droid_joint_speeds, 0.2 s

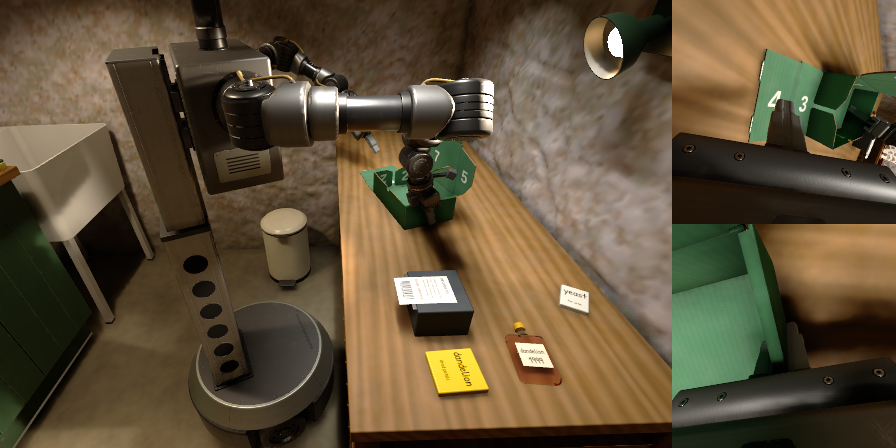R joints 92 28 -119 107 -61 -25 -6, 543 -221 22, 33 -4 -94, -13 -99 0, 9. L joints 90 46 -117 97 -21 10 -37, 591 194 78, 27 -64 -72, -9 -76 65, 0. Torso joints 719. Base. Camera -48 -907 598, 32 76 -56, 91 -40 -2

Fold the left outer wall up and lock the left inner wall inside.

[0.00, 0.01, 0.00, 0.01, 0.00, 0.00, 0.00, 0.96, -0.28, 0.08, 0.04, -0.39, 0.26, 0.48, -0.18, 1.00, 0.001, 0.000, 0.000, 0.00]
